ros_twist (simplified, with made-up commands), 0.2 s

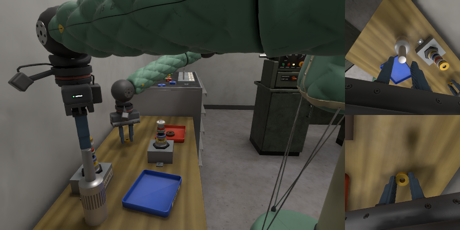R 838 304 27, 0 0 -100, 68 74 0, 26. L 710 657 219, 0 -1 -100, 73 -68 0, 36. Camera 402 959 414, 31 -89 -34, -94 -34 1

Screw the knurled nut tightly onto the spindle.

right_twist: {linear: {x: -0.084, y: 0.017, z: 0.176}, angular: {x: 0.00, y: 0.00, z: 0.39}}
right_gripper: {position: 0.001}
left_twist: {linear: {x: 0.000, y: 0.000, z: 0.000}, angular: {x: 0.00, y: 0.00, z: 0.00}}
left_gripper: {position: 0.036}
